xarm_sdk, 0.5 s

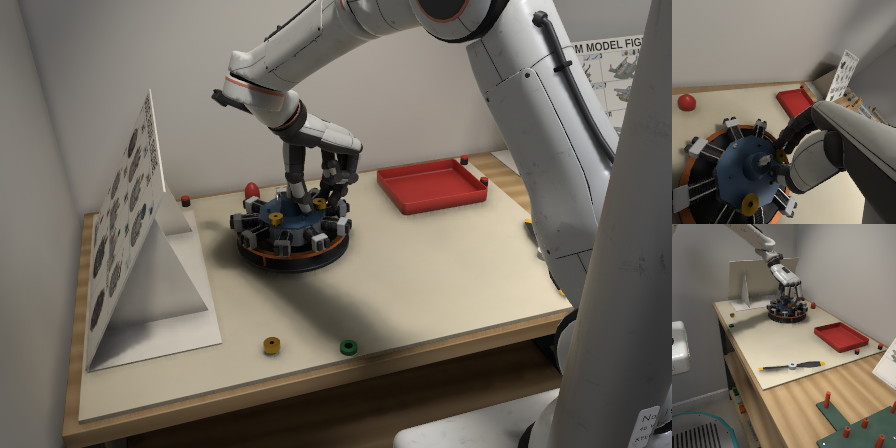R 684 131 100, 0 0 -100, 50 -86 0, 32, tips 22 40 177, 33 93 178, 9 93 178, -14 59 88, -31 56 79. Base. Camera -248 370 628, 82 -24 -52, -29 -96 -2
arm.set_servo_cartesian([684.3, 130.7, 99.7, 179.8, 0.2, 30.2])
arm.set_gripper_position(197)
arm.move_thumb(21.6, 39.9, 176.5)
arm.move_index(33.5, 92.8, 178.3)
arm.move_middle(9.0, 92.9, 178.0)
arm.move_ring(-14.0, 59.2, 87.7)
arm.move_little(-30.6, 55.9, 78.8)
base.move(0.0, 0.0, 0.0)

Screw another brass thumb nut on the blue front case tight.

arm.set_servo_cartesian([684.5, 129.8, 100.1, 180.1, 0.4, 53.5])
arm.move_thumb(21.3, 39.6, 176.7)
arm.move_index(33.4, 92.7, 178.3)
arm.move_middle(9.3, 92.5, 178.1)
arm.move_ring(-14.0, 57.2, 92.7)
arm.move_little(-30.1, 55.2, 84.4)
base.move(-0.1, -0.1, 0.0)
